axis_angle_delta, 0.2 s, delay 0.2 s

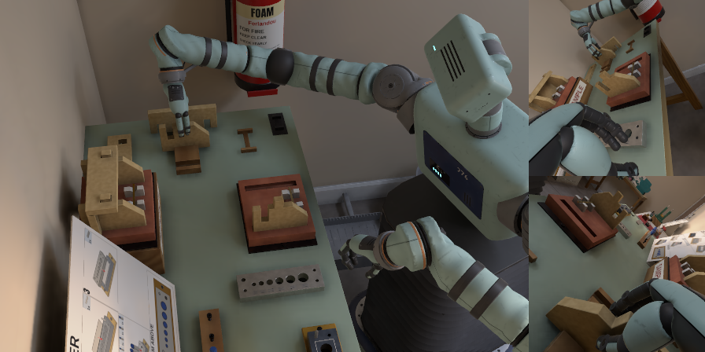R 559 -480 913, 0 0 -100, 33 94 0, 17, tips 13 25 105, 20 53 106, 6 55 105. L 441 98 972, 0 0 -100, -36 93 0, 23, tips 12 -21 104, 20 -57 105, 6 -58 105. Base. Camera 920 587 1931, -33 -60 -73, -88 48 1

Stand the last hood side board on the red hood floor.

right position: 0.0 0.1 -0.3; rotation: -0.67 0.52 -0.53 0.1; gripper: 0.0; thumb: 0.0 0.1 -0.1; index: -0.1 -0.4 -0.1; middle: 0.0 -0.8 0.0
left position: 0.0 0.0 0.0; gripper: 2.3; thumb: 0.0 0.1 0.0; index: 0.0 0.0 0.0; middle: 0.0 0.0 0.0
base: 0.0 0.0 0.0
